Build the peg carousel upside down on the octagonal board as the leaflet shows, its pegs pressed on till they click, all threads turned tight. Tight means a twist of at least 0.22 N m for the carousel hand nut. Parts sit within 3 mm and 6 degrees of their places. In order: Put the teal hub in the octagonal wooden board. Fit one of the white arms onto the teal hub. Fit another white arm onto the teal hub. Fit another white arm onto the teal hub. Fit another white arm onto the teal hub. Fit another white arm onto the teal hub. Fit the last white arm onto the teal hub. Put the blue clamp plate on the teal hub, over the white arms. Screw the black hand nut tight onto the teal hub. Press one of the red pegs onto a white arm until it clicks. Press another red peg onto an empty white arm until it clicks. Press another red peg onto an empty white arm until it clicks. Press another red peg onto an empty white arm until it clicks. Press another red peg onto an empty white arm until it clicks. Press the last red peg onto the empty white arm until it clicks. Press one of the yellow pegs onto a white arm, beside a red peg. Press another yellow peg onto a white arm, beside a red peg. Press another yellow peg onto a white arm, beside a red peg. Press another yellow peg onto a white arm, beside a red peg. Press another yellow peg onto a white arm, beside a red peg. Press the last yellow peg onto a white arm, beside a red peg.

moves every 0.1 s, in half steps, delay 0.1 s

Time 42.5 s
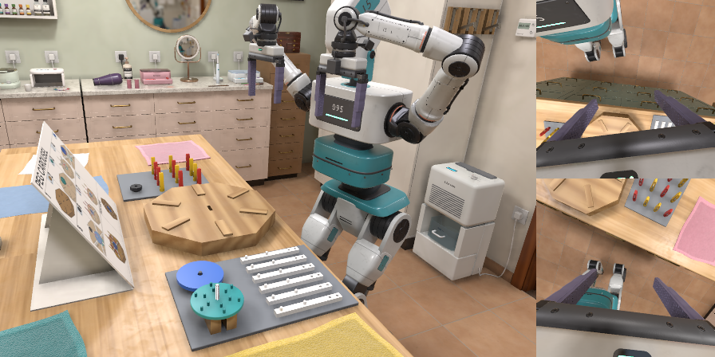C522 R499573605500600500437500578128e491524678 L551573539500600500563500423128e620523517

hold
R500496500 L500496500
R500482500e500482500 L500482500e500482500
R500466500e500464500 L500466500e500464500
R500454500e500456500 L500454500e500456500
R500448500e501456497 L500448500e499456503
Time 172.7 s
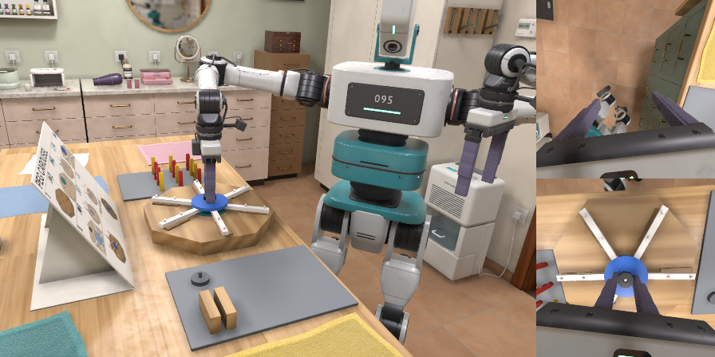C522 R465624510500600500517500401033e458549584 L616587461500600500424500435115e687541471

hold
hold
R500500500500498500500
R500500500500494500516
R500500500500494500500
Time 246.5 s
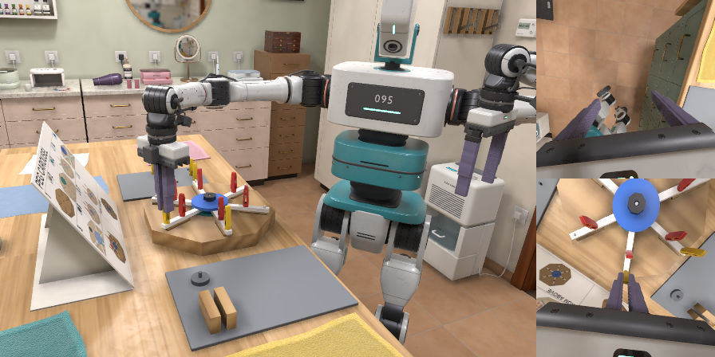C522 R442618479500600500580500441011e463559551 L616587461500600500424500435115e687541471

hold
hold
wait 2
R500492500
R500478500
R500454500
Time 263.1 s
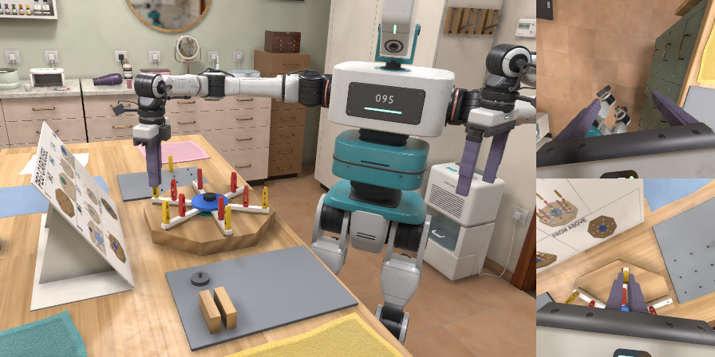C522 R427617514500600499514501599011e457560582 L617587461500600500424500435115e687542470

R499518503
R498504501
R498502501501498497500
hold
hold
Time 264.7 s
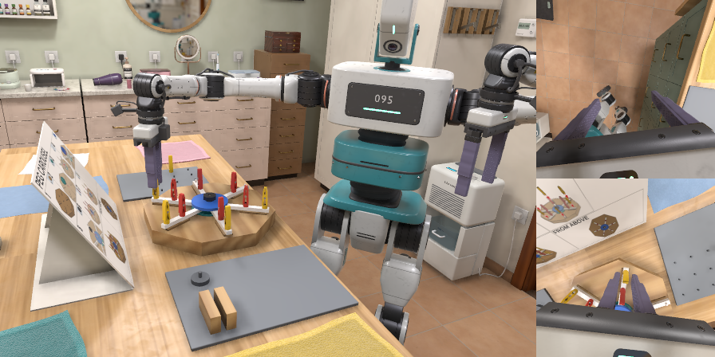C522 R427616514500600500511500599026e457560582 L616587461500600500424500435115e687542470

R501422508500502500508
R497436544501506502500
R491464582501514502500
R488490607500528500500
R490506612501538497500
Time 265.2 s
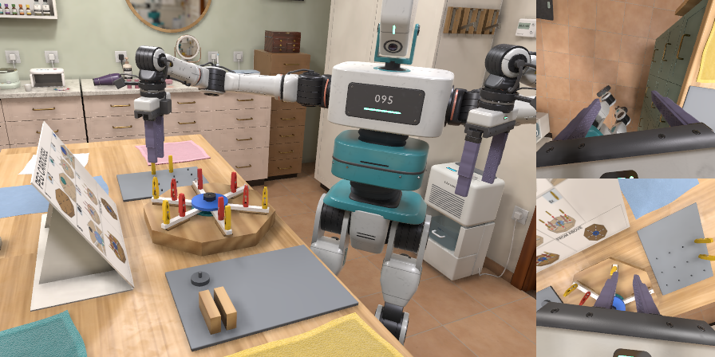C522 R426601526499600499519501598034e457557588 L616587461500600500424500435115e687542470

R490516612501544497500
R489520610502546499500
R489524610500546500500
R489524610500546500500e536498583
R491524610502548499500e540502575
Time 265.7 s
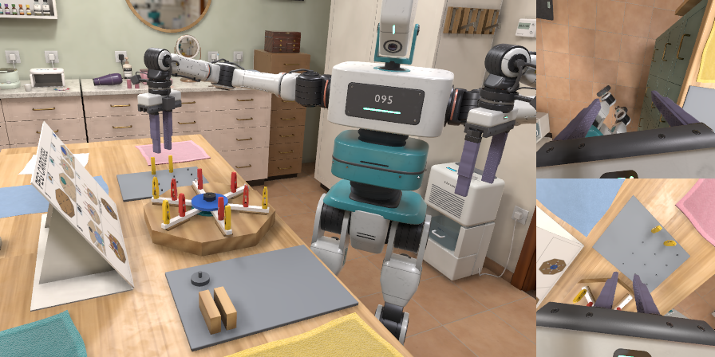C522 R423606556499600500557501582034e464557614 L616587461500600500424500435115e687542470

R490528608502548499500e544500569
R490532606500546500500e544500563
R491534603500544500500e544504556
R492536588500536500500
R492538567502528499500
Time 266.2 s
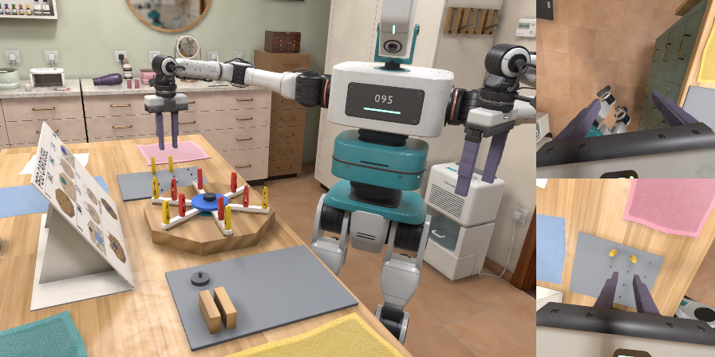C522 R420615585500600500587500550034e476557632 L616587461500600500424500435115e687542470

R497534537502516499500
R499526515500506500500
R499514504
hold
hold
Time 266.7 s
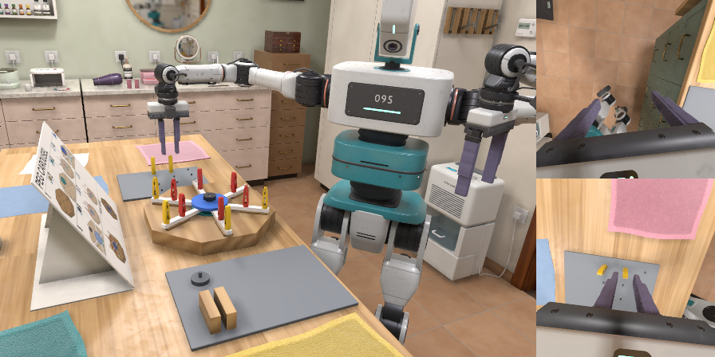C522 R420621592500600500591500541034e481557637 L616587461500600500424500435115e687542470

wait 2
R499510498
R499524498
R499532498500498500500
R499534498
R499526498
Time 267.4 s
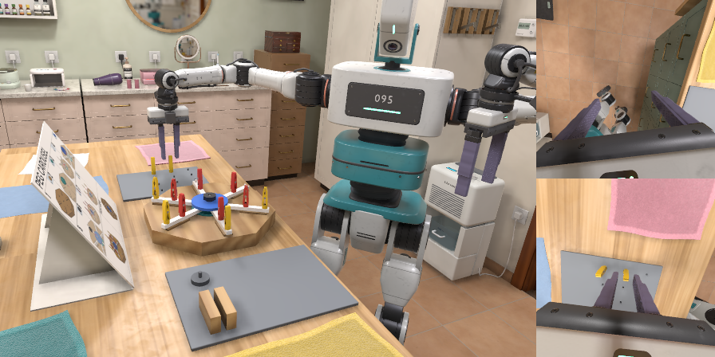C522 R420627592500600500591500542034e480557637 L616587461500600500424500435115e687542470

R500516500500498500466
hold
R500502500
hold
hold
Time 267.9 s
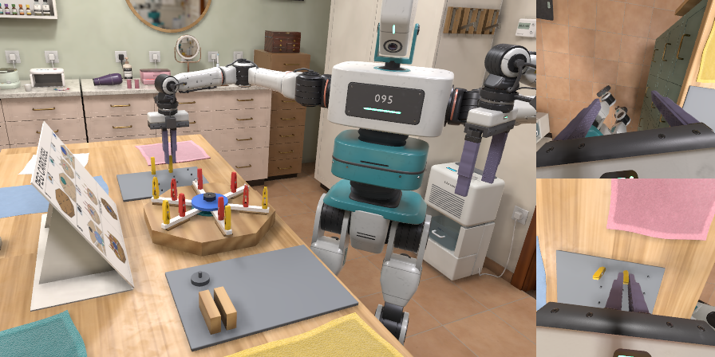C522 R420630592500600500591500543011e480557636 L616587461500600500424500435115e687542470

hold
R500498500
R500484500
R503468497500502500500
R523448481500506500500e506502506
R546436464500510500500e506506506
R570444447500516500500
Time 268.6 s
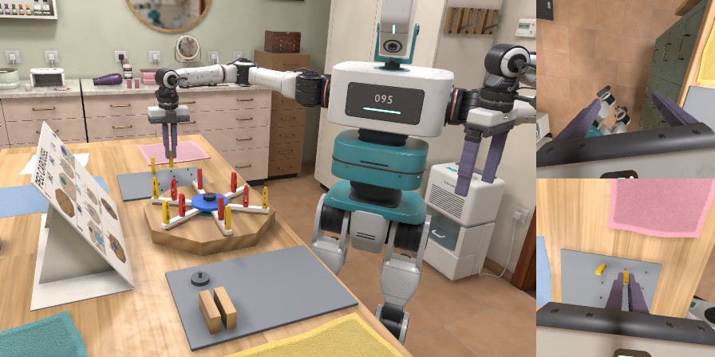C522 R422623590500600500591500541011e481557637 L616587461500600500424500435115e687542470

R589460434500522500500
R597472427499528498500
R600480423499530496500e487504488
R602486423499530498500e480506480
R602488423499530498500e473504472
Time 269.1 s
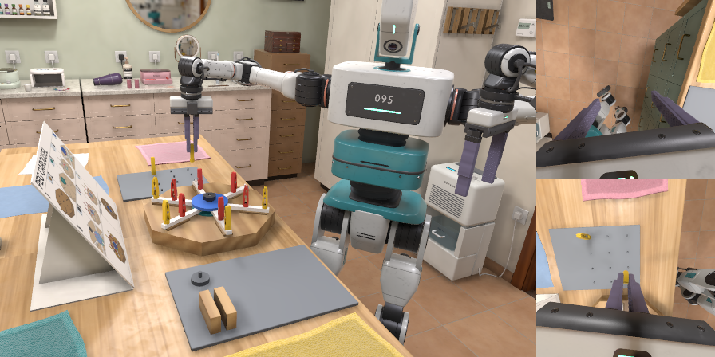C522 R444612573499600500598501520011e481557637 L616587461500600500424500435115e687542470

R602490423499530498500
R601492421499528496500
R601496421499528496500
R600500423499530498500
R587508434499526498500
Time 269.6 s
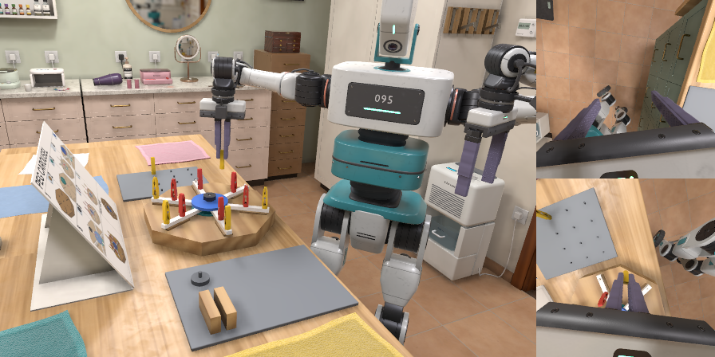C522 R471609552499600500600501493011e471557625 L616587461500600500424500435115e687542470

R569514445499520496500
R545520465
R522522484499504498500
hold
R500504500
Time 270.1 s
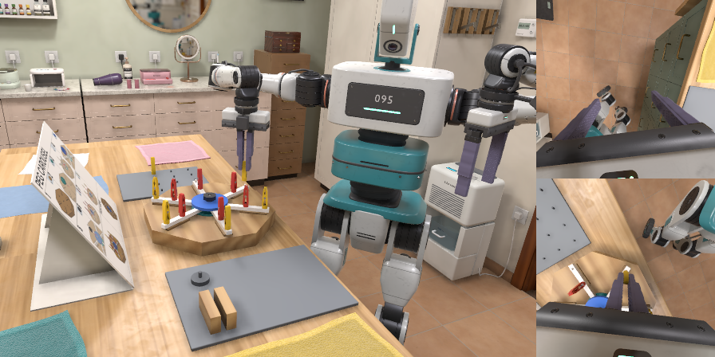C522 R487613540500600500598500478011e462557610 L616587461500600500424500435115e687542470

hold
hold
R501506502498500501500
R501514502
R501516502500504500500
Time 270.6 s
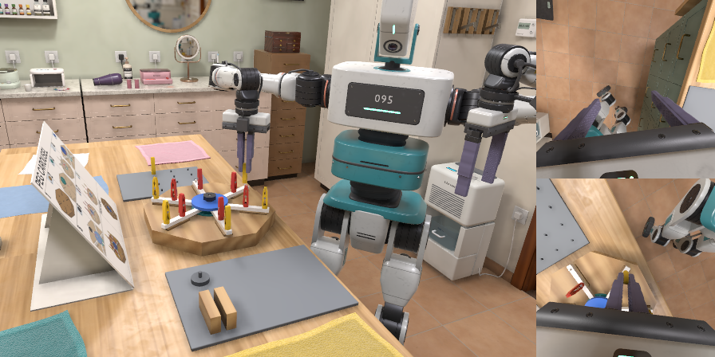C522 R487615540500600500597500478011e463557611 L616587461500600500424500435115e687542470

R500514500500508500500
R500512500500518500500
R500516500500528500500
R500520500500532500500
R500524500500532500500
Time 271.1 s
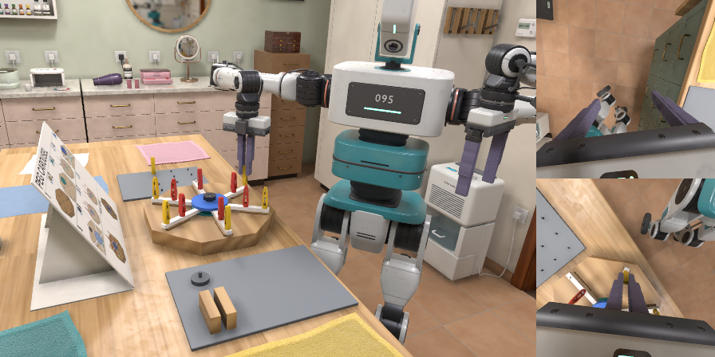C522 R487616540500600499593500462011e463557611 L617587461500600500424500435115e687541470

R498524501500530500500
R498524501500528500500
R498528501500520500500
R498530501502510499500
R498518501502504499500
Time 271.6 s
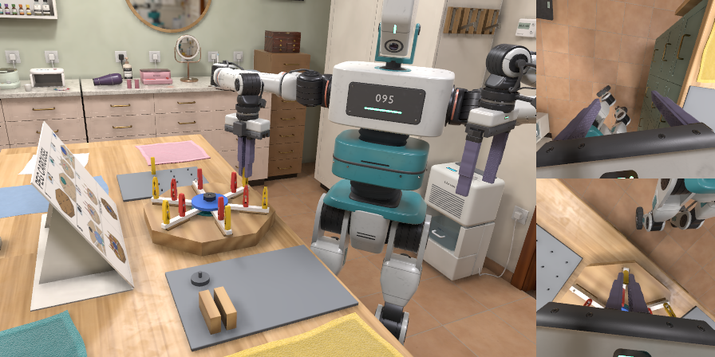C522 R487618540499600499582500443011e463557612 L617587461500600500424500435115e687542470

R498506501
R498502501
hold
hold
hold
R500502500500502500515
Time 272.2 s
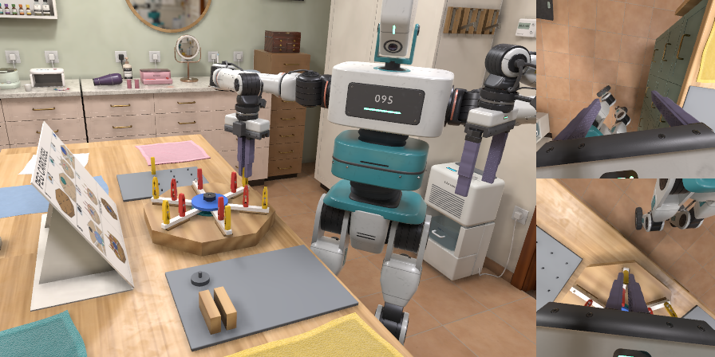C522 R487618540500600499581500442011e463557611 L616587461500600500424500435115e687542470

hold
hold
hold
hold
hold
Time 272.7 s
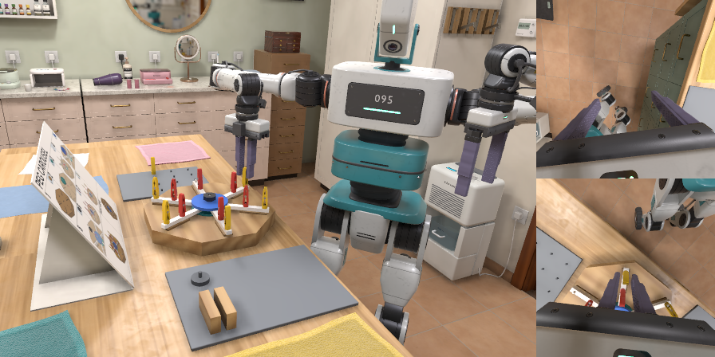C522 R487618540500600499581500441026e463557611 L616587461500600500424500435115e687542470

R500498500
R500486500
R500470500
R500442500
R492420503500498500507
R459434523502494499500
